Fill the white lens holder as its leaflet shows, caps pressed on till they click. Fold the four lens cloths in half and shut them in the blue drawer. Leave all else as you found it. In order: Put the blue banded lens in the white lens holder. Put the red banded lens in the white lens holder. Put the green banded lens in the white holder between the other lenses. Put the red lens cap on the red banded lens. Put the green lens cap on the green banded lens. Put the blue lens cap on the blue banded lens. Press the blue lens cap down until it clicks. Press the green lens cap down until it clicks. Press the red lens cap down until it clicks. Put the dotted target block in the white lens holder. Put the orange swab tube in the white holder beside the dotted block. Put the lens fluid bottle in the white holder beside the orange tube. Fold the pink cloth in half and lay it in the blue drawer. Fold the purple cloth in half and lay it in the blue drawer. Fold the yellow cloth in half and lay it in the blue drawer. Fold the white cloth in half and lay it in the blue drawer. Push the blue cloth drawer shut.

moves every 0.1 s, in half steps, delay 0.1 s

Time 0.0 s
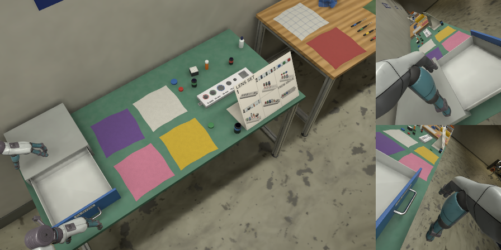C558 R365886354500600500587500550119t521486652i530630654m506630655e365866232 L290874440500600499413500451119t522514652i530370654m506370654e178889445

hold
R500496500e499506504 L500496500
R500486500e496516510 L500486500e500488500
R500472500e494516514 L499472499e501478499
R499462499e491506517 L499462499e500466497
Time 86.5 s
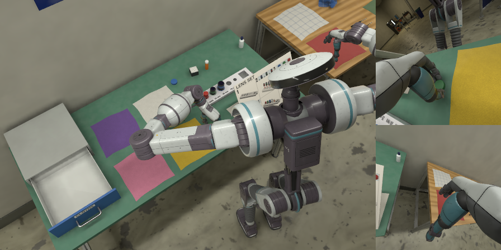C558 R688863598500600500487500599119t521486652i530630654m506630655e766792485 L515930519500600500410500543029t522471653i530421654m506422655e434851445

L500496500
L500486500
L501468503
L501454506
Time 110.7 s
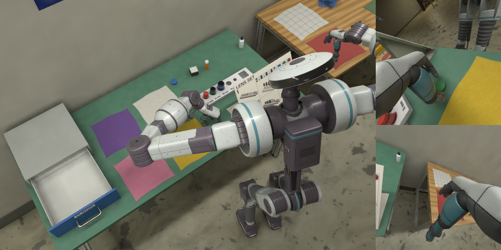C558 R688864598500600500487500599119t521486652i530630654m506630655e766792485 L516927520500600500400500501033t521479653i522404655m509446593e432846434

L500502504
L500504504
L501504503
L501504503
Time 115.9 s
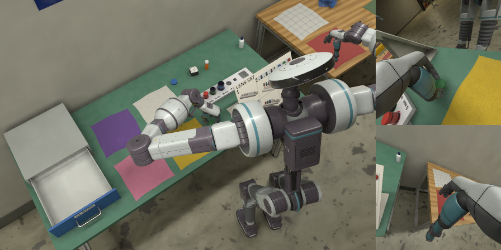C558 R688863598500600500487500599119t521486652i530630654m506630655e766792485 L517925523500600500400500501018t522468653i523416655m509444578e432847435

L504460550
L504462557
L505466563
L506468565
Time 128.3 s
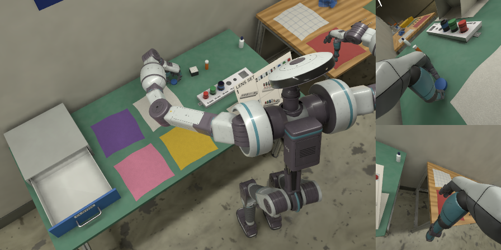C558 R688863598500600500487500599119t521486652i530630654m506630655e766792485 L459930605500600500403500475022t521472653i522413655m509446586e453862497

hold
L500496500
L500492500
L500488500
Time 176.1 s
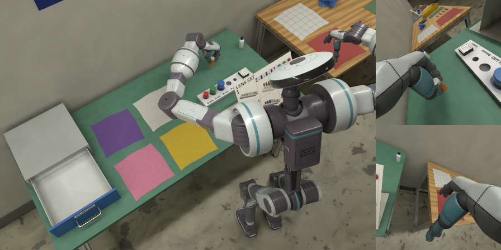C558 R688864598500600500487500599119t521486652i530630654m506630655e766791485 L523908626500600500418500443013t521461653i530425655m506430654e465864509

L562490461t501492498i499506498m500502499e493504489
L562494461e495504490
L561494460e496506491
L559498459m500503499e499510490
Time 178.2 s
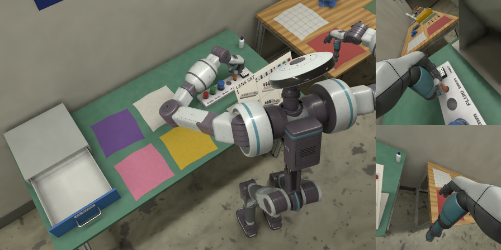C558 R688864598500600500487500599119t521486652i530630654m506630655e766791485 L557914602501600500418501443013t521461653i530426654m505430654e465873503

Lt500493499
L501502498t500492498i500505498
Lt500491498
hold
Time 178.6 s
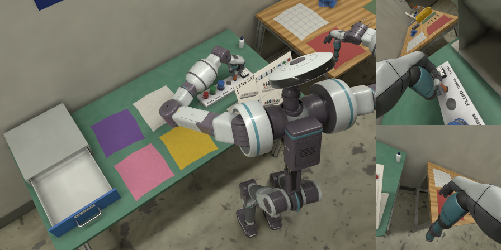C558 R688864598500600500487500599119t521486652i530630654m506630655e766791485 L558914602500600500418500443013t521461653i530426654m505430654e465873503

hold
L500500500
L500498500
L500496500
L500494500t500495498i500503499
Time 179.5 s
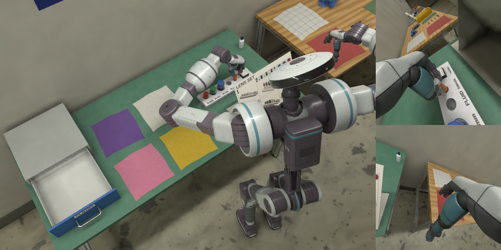C558 R688864598500600500487500599119t521486652i530630654m506630655e766791485 L558913602500600500418500443013t521461652i530426654m505430654e465873503

hold
L498498499504498498500
L497498498505498496500
L496500495504500493500
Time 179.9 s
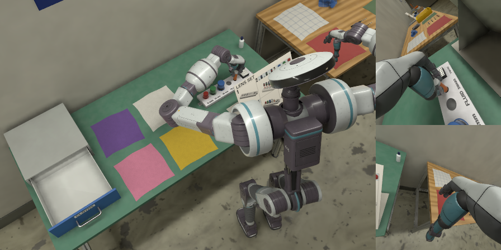C558 R688864598500600500487500599119t521486652i530630654m506630655e766791485 L558913602500600501418501443013t521461653i530426654m505430654e464873502

L497502493504500493500
L498502496503500495500
hold
hold
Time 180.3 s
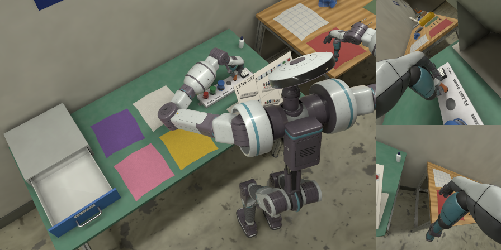C558 R688864598500600500486500599119t521486652i530630654m506630655e766791485 L557913601504600504418506443013t521461653i530426654m505430654e463874499

hold
hold
L500504500
L500506500
L500506500
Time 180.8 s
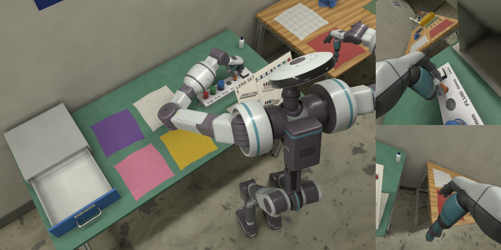C558 R688864598500600500487500599119t521486652i530630654m506630655e766791485 L557913601505600504418506443013t521461653i530426654m505430654e463875499

L500504500
L500506500
L500506500
L500506500
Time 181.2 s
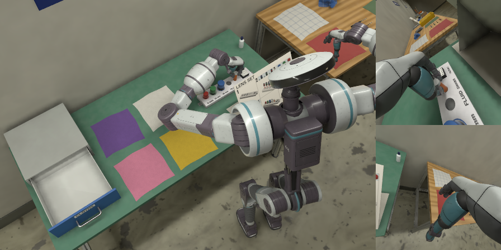C558 R688864598500600500487500599119t521486652i530630654m506630655e766791485 L557914601505600504418506443013t521461653i530426654m505430654e463875499

L500506500
L500506500
L500506500
L500506500
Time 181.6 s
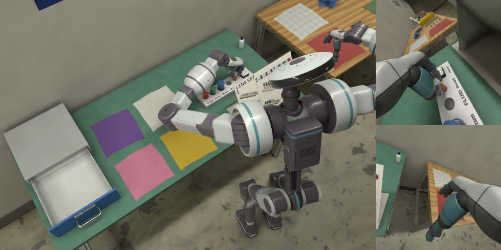C558 R688864598500600500487500599119t521486652i530630654m506630655e766791485 L557916601505600504418506443013t521461653i530426654m505430654e463876498

L500506500
L500506500
L500506500
L500504500
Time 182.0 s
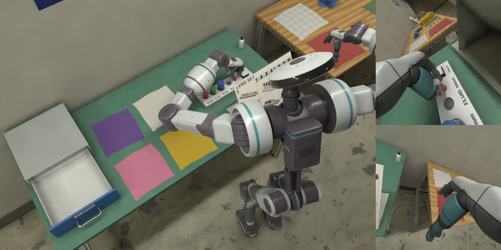C558 R688864598500600500487500599119t521486652i530630654m506630655e766791485 L557917601505600504418506443013t521461653i530426654m505430654e463876498

L500504500
L500506500
L500506500
L500504500
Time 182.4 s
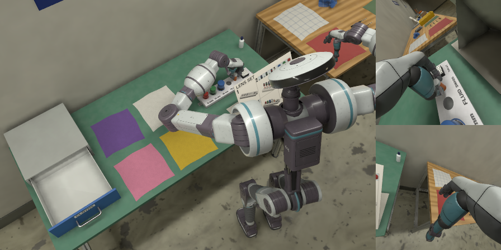C558 R688864598500600500487500599119t521486652i530630654m506630655e766791485 L557918601505600504418506443013t521461653i530426654m505430654e464877498

L501504498
hold
Lt500493498
L500500500t500492498i499504499m501503499
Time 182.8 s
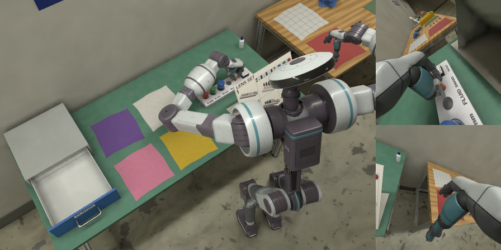C558 R688864598500600500487500599119t521486652i530630654m506630655e766791485 L557918601505600504418506443013t520461653i530426654m505430654e464877498

hold
hold
hold
hold
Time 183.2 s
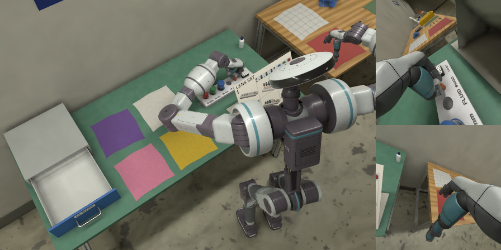C558 R688864598500600500487500599119t521486652i530630654m506630655e766791485 L557918601505600504418506443013t520461652i529426654m506430654e464877498

hold
Lt500496499i500502499m500502499
Lt500501500i500501500m500501500
Li500499500m500499500
Lt500501500
Li500499500m500498500
Lt500501500i500499500m500498500
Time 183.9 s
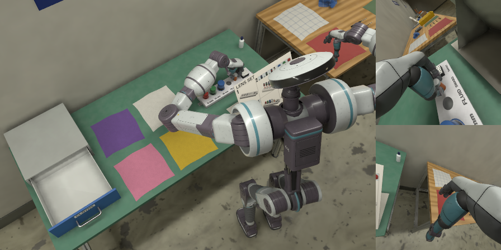C558 R688864598500600500487500599119t521486652i530630654m506630655e766791485 L557918601505600504418506443016t520463653i530424655m506429655e464877498

Lt500505500i500494500m500494500
Lt501510500i500489499m500490499
Li500490500m500486500
Lt501505500i500494500m500490500
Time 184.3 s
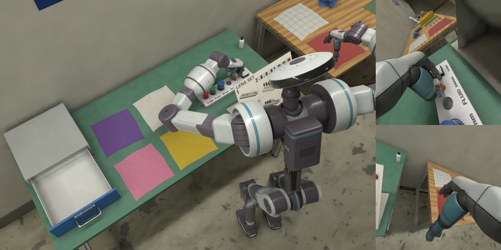C558 R688864598500600500487500599119t521486652i530630654m506630655e766791485 L557918601505600504418506443026t520467653i530419654m506423654e464877498

Lt500500501
hold
L500494500
L500486500t500499500
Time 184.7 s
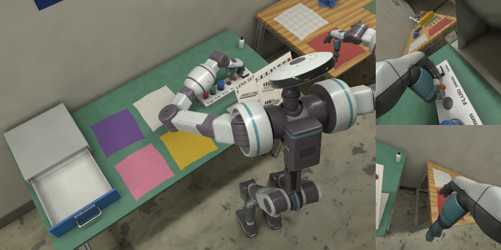C558 R688864598500600500487500599119t521486652i530630654m506630655e766791485 L557918601505600504418506443038t521472653i530413654m506413654e464877498

L500470500501502498500
L500456500
L498450503498498499500
L500458507497494501500
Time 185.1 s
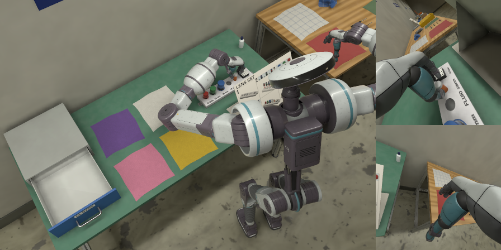C558 R688864598500600500487500599119t521486652i530630654m506630655e766791485 L557913601505600504418507444037t521471653i530413654m506413654e463875498

L504466519496490502500
L508472536497488505500
L512476552497486505500
L512482564497486505500
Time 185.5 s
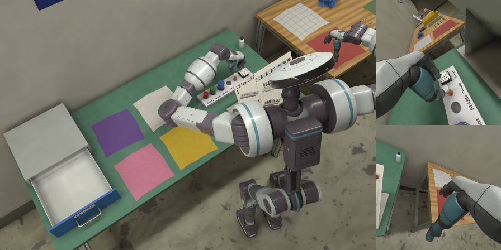C558 R688864598500600500487500599119t521486652i530630654m506630655e766791485 L558905605504600502421504439037t521471653i530413654m506413654e464872504

L512488560497488505500
L508494548498492503500
L506498528
L502500511502498501500
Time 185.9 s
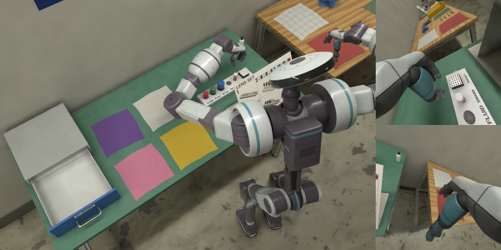C558 R688864598500600500487500599119t521486652i530630654m506630655e766791485 L560902617501600499427500432037t521471653i530413654m506413654e471869513

L499500502
hold
hold
Le489482502
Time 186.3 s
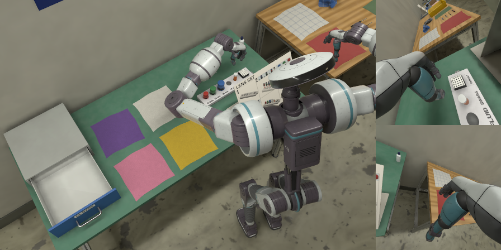C558 R688864598500600500487500599119t521486652i530630654m506630655e766791485 L560902618500600500427500432037t521471653i530413654m506413654e472869514

Le477458507
Le471440508
Le473436509
Le476436508
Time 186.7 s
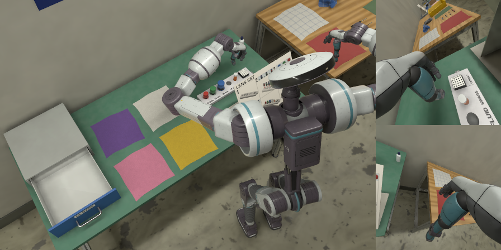C558 R688864598500600500487500599119t521486652i530630654m506630655e766791485 L560902618500600500427500432037t521471653i530413654m506413654e468862515

Le477438509
Le482436510
L500500500e484436511
L500498500e488434511
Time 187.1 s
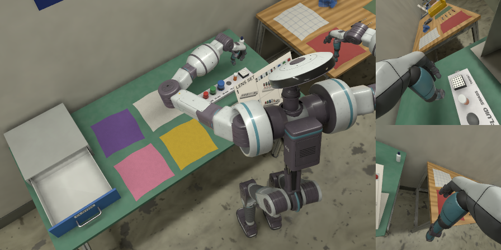C558 R688864598500600500487500599119t521486652i530630654m506630655e766791485 L560902618500600500427500432037t521471653i530413654m506413654e464849518

Le491438511
Le494436510
Le497436512
L500500500e498436511
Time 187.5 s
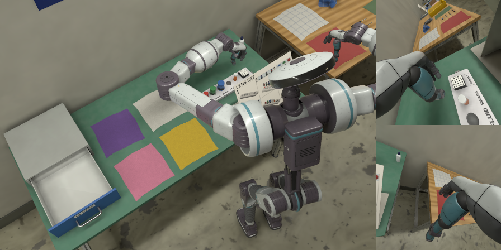C558 R688864598500600500487500599119t521486652i530630654m506630655e766791485 L560902618500600500427500431037t521471653i530413654m506413654e462835520

Le501446510
hold
hold
hold
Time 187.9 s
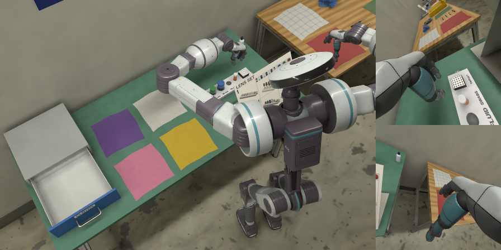C558 R688864598500600500487500599119t521486652i530630654m506630655e766791485 L560902618500600500427501431037t521471653i530413654m506413654e462825522

hold
L502500508500498500500t500503500i500498500m500498500
L503498521500496500500t500506500i500494500m500494500
L509496539500492500500t500509500i500491500m500491500
